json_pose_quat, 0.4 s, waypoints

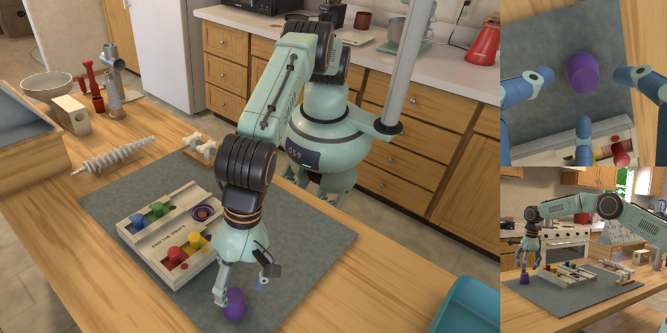R 644 263 92, 13 6 -99, 71 -70 5, 64, tips 0 -40 146, 35 20 146, -35 20 146. Base. Camera 894 508 626, -59 -53 -61, -68 73 3
{"arm": {"position": [0.644, 0.263, 0.092], "rotation": [0.001, -0.920, -0.384, -0.072], "gripper": 0.064, "thumb": [0.000, -0.040, 0.146], "index": [0.035, 0.020, 0.146], "middle": [-0.035, 0.020, 0.146]}, "base": [0.000, 0.000, 0.000]}

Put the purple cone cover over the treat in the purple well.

{"arm": {"position": [0.645, 0.261, 0.065], "rotation": [0.001, -0.920, -0.386, -0.074], "gripper": 0.057, "thumb": [0.000, -0.036, 0.146], "index": [0.031, 0.018, 0.146], "middle": [-0.031, 0.018, 0.146]}}
